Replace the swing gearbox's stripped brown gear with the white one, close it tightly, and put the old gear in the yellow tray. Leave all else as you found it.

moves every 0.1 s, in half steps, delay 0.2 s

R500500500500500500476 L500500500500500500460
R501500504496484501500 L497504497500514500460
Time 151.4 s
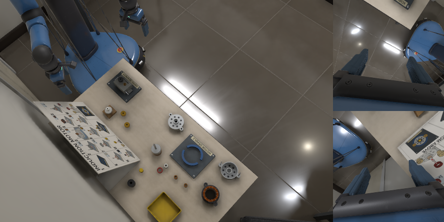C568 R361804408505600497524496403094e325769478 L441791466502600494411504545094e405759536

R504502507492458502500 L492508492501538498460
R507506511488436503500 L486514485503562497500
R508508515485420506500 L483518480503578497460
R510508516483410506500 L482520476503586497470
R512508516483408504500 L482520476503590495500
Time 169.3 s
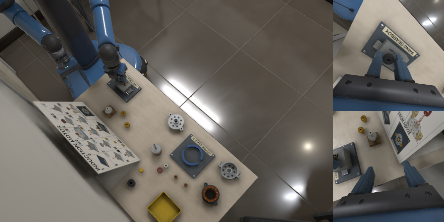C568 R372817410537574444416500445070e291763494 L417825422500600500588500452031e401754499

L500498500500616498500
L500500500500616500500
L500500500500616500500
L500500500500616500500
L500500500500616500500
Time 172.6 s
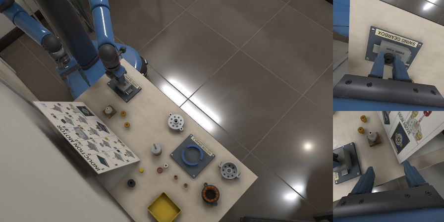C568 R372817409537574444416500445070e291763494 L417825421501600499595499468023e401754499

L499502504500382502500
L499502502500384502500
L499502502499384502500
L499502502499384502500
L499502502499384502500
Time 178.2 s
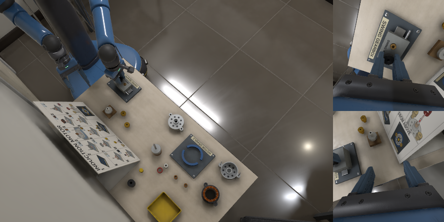C568 R372817409537574444416500445070e290763494 L417825422500600500469500405024e401754499

L500498500498384500500
L500498502498384500500
L500498502498384500500
L500498502500384500500
L500498502500384500500
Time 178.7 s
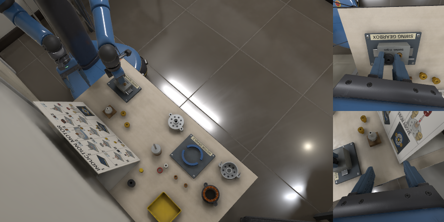C568 R372817409537574444416500445070e290763494 L417825421500600500579500439024e401754499

L500498502498384500500
L499498502498384500500
L499498502500384500500
L499498502500384502500
L499498502500384502500
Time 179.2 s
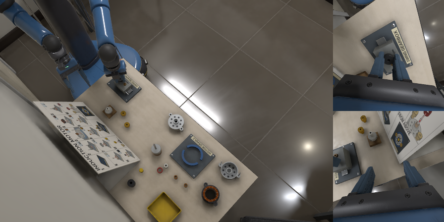C568 R372817409537574444416500445070e291763494 L417825421501600500594499534024e401754499

L499498502499384502500
L499498502499384502500
L499498502499384502500
L499498502499384502500
L498498500499384502500
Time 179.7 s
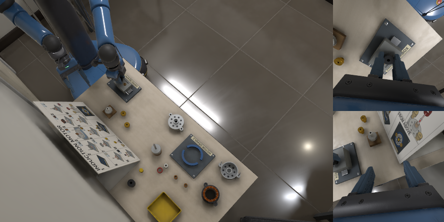C568 R372817409537574444416500445070e291763494 L417825422501600500510500599024e401754499

L498498500498382500500
L498498500500382500500
L498498500498384500500
L498498500498384500500
L500500500500392502510
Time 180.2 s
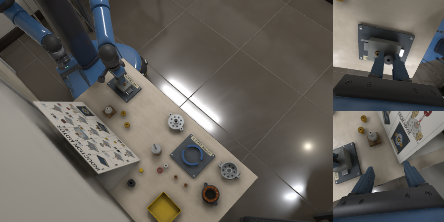C568 R372817409537574444416500445070e291763494 L417825422501600500415501552024e401754499

L500500500500434500507
L500500500498478500500
hold
hold
hold
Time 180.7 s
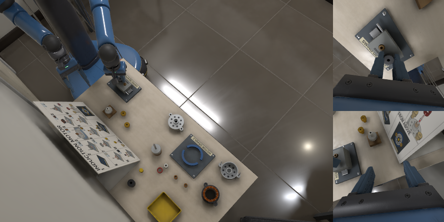C568 R372817410537574444416500445070e290763494 L417825422500600499400500503031e401754499

L499498502500508500500
L499498502502550500500
L500500500502594500500
L500500498500612500500
L500500500500616500500
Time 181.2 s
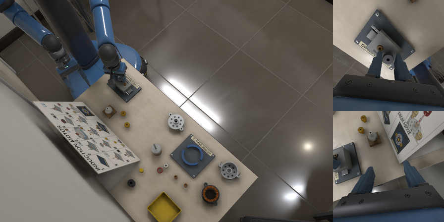C568 R372817410537574444416500445070e290763494 L417825422500600500408500540031e401754499

L500498500500616498500
L500498500500616498500
L500500500500616500500
L500500502500616500500
L500500502500616500500
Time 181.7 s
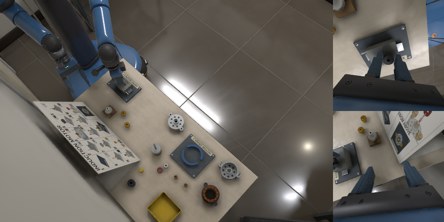C568 R372817410537574444416500445070e291763494 L417825422500600500495500600031e401754499

L500500500502616500500
L500500500501616498500
L500500500500616498500
L500500500500616500500
L500498500502616500500
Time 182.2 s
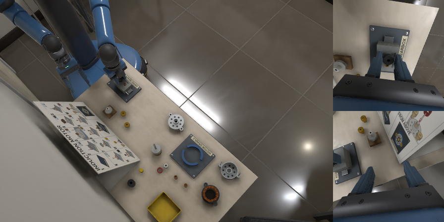C568 R372817409537574444416500445070e291763494 L417825422500600499588500548031e401754499

L500498500502616500500
L500500500500616500500
L500500500500616500500
L500498500500616498500
L500498500500616498500
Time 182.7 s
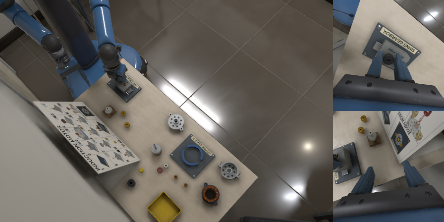C568 R372817409537574444416500445070e291763494 L417825422500600500582500442031e401754499

L500500500500616500500
L500500500500616500500
L500500500500616498500
L499500502500616498500
L499500502502616500500
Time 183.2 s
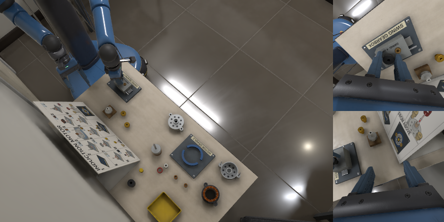C568 R372817409537574444416500445070e291763494 L417825422500600499473499404031e401754499

L500500500502616500500
L500498500500608500484
L500498500500566500500
L500500500500522500500
hold
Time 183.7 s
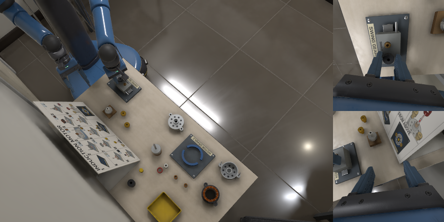C568 R372817409537574444416500445070e290763494 L417825422500600500410500456030e401754499

L500500500
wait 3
L500500500500450500500
L500500500500402500500
L500500500500386500500
L500500500498384500500
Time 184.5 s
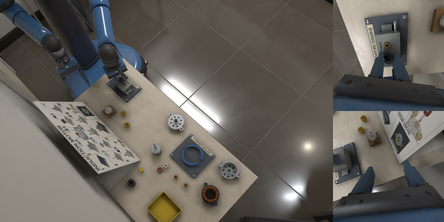C568 R372817410537574444416500445070e291763494 L417825422500600500431500427023e401754499

L500500500498384500500
L500500500500384500500
L500500502500384500500
L500500502498384500500
L500500502498384500500
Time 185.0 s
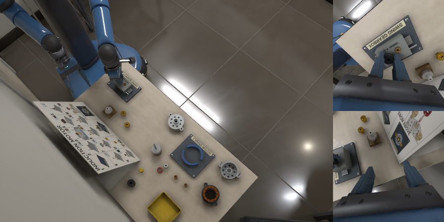C568 R372817409537574444416500445070e290763494 L417825421501600500535500406023e401754499

L500500502498384500500
L500500502498384500500
L500500502500384502500
L500500502500384502500
L499500502500384500500
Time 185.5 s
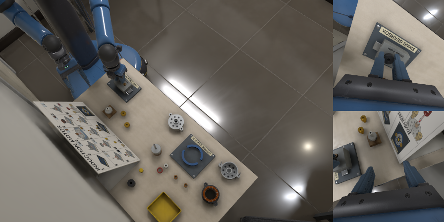C568 R372817409537574444416500445070e291763494 L417825421500600500598499479023e401754499

L499500502498384500500
L499500502499384502500
L499500502500384502500
L499500502500384502500
L499500502499384502500
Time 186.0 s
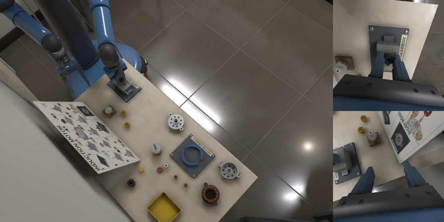C568 R372817409537574444416500445070e291763494 L417825421501600500562500579023e401754499

L499500502499382502500
L498500500499382502500
L498500500498384500500
L498500500498384500500
L498500500498384500500
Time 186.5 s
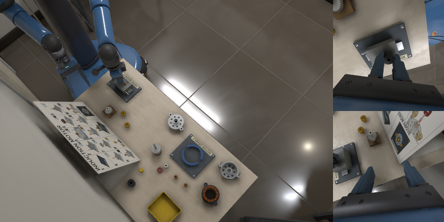C568 R372817410537574444416500445070e291763494 L417825422500600500456500590023e401754499

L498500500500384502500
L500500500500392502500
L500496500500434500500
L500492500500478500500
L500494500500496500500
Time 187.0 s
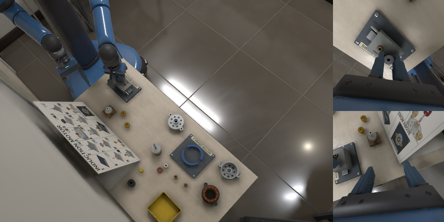C568 R372817410537574444416500445070e291763494 L417825422500600500400500508023e401754499

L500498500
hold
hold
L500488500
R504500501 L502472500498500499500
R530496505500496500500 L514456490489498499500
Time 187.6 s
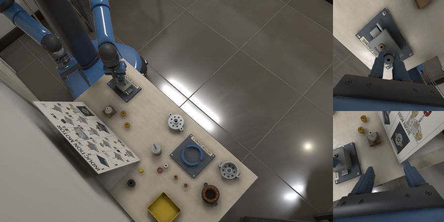C568 R372817409537574444416500445070e290763494 L417823422500600500400500503024e401754499

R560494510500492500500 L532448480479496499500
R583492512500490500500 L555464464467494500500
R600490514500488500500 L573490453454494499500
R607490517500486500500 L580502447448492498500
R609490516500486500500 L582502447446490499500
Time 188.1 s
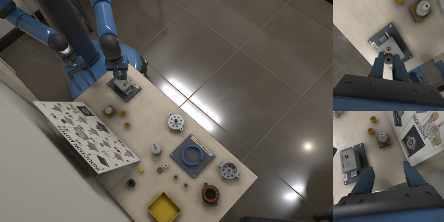C568 R387815412540574446420500440070e296767483 L426813416501598480400501499023e404757505

R607492517502486500500 L580498449446492497500
R601500516502486500500 L577496452448492496500
R578528514500490500500 L564498459456492498500
R552552510500494500500 L548498470468494498500
R524552504 L527498483483496498500
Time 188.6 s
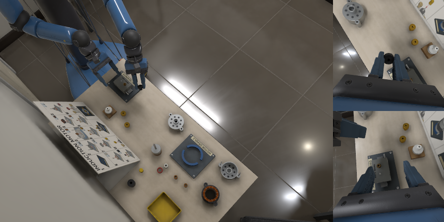C568 R418817417546574452428499430070e315770471 L449813401506575434400500490023e410759510

R504538501
R498524500
R498516500
R498508500
hold
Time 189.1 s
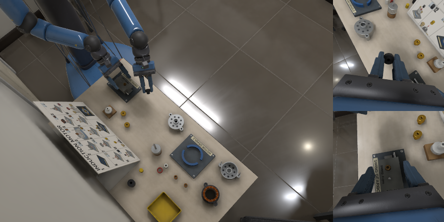C568 R421826417547574453429500429070e318770470 L453813399508569428401500489023e411758510

hold
R500500498
R500500498500500500470
R500500498
hold
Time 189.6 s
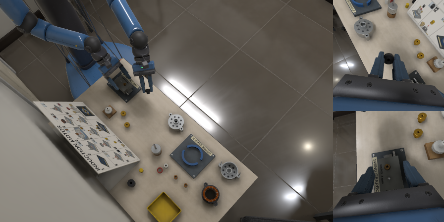C568 R421827417547574453429500429070e318770470 L453813399508570429401500489023e411758510

hold
hold
hold
R500498500
R500492500
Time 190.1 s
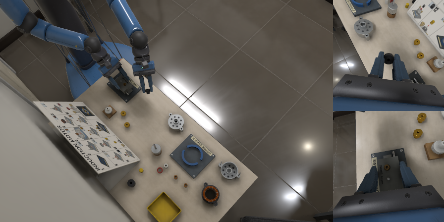C568 R421827417547574453429500429053e319770470 L453813399508570429401500489023e411758510

R500486500
R500478502
R496470499
R475462492500502500500
R450460481500504500500
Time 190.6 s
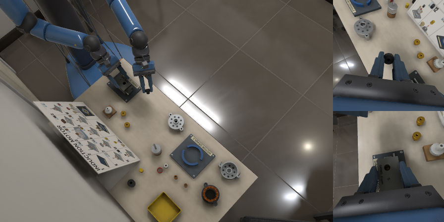C568 R420821416547574453429500429053e318770471 L453813399508569429401500489023e411758510

R425478471500508500500
R406502463500510498500
R400518461500508498500
R405528466498508500500
R432552476498508500500
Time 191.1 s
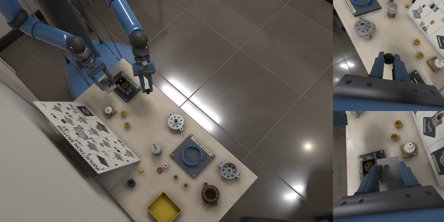C568 R399819408545574450425501434053e305769478 L453813399508569429401500489023e411758510

R461572485
R484562494500502502500
R498540499
R500524500
R498514500
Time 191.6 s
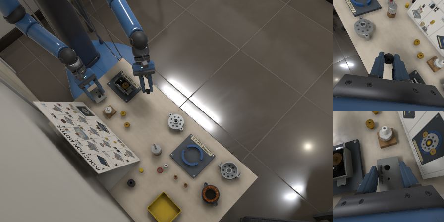C568 R389834404542574448423500437053e303768482 L453813399508570429401500489023e411758510

hold
hold
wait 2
R500500500500500500513
hold
hold
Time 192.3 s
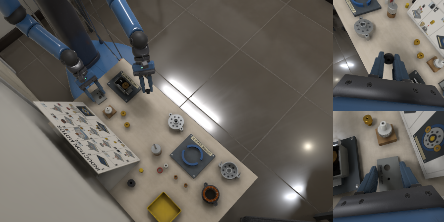C568 R389836404542574448423500437053e304768482 L453813399508570429401500489023e411758510

hold
hold
hold
R502492500
R500478500
R500454500500500500462
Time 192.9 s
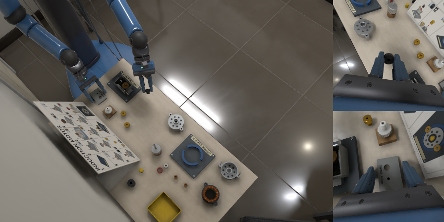C568 R389835404542574448423500437066e304768482 L453813399508569429401500489023e411758510

R500432500
R516424506500498498500
R545430514498496499500
R571450520498494499500
R588478523500494498500
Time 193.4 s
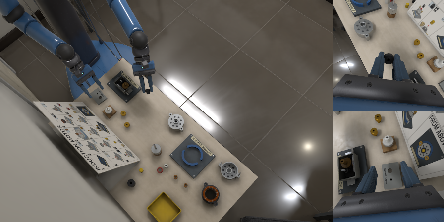C568 R393818406544574448424500435036e302768481 L453813399508569429401500489023e411758510

R595496526500492498500
R598500529498492499500
R585512528498492499500
R565534521500494498500
R540544513500496498500
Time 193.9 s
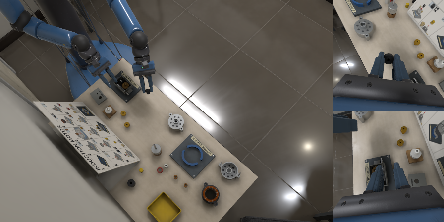C568 R419816413548572450428500430028e316770471 L453813398508570429401500489023e411758510

R516540506
R502530501
R500520500
R498512500
hold
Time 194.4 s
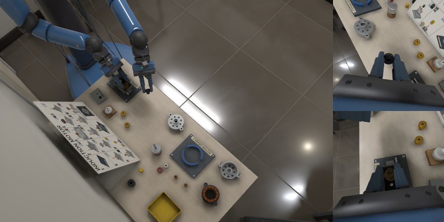C568 R424826415549572451429500429028e321770470 L453813399508570429401500489023e411758510

hold
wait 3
R500498498
hold
hold
R500500500
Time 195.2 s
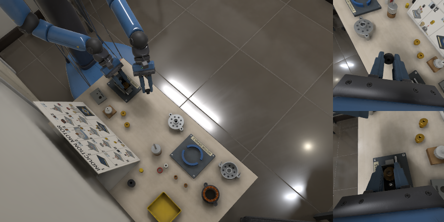C568 R424827415549572451429500429028e320770470 L453813399508570429401500489023e411758510

hold
R500500500500500500472
hold
hold
hold
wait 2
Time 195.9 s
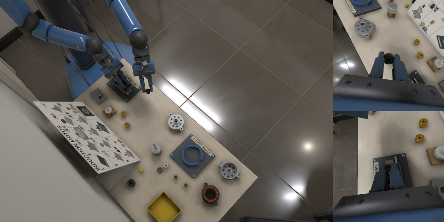C568 R424827415549572451429500429013e321770470 L453813399508570429401500489023e411758510

R500498500
R500490500
R498480500
R498472500
R498462499
R494450491
R486446477500502500500
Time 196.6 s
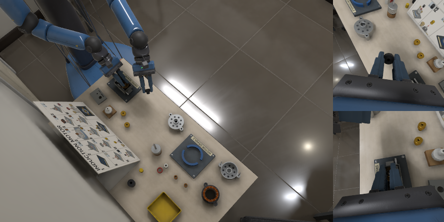C568 R424822415549572451429500429013e320770470 L453813399508570429401500489023e411758510

R472466453500504500500
R459492434500506500500
R456514431500506500500
R460532438500504500500
R476552461
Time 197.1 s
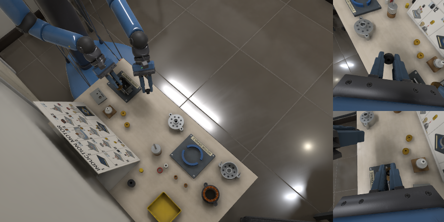C568 R417814403548572450427500431013e318770470 L453813399508569429401500489023e411758510

R490564484498502500500
R497554497
R500538502
R500522502
R500512500
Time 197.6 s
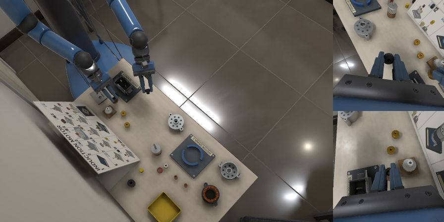C568 R412829395547572448426500433013e319770469 L453813399508570429401500489023e411758510

R498506500
hold
hold
hold
R500500500500500500515
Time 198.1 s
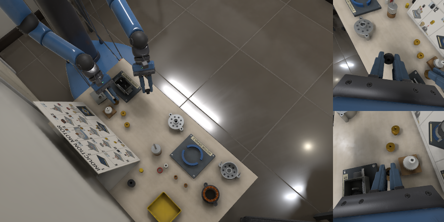C568 R412830396547572448426500433013e320770469 L453813399508569429401500489023e411758510

hold
hold
hold
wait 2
R500490500
R500476500
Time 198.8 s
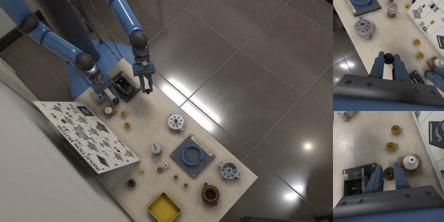C568 R412830396547572448426500433028e320770469 L453813399508570429401500489023e411758510

R497462497500502500500
R493450487500506500503
R482456467500512500500
R468478446500518500500
R466500445500520500500
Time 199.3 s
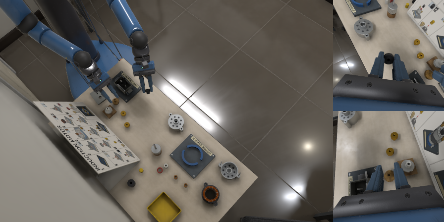C568 R411821393545571447424500435028e319770470 L453813399508569429401500489023e411758510

R476514461500514500500
R488514478500508500500
hold
hold
R499500502
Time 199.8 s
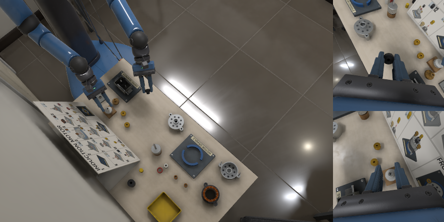C568 R405822383538572442416500445031e321770468 L453813398508570429401500489023e411758510

hold
hold
hold
R500512500
R500522502
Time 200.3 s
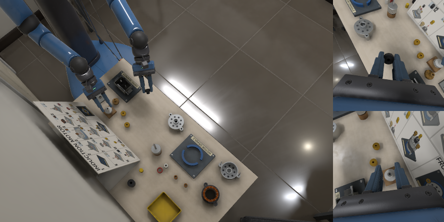C568 R404822383538572442416500445031e321770468 L453813399508570429401500489023e411758510

R500522500
R500518500
R500510500
hold
hold
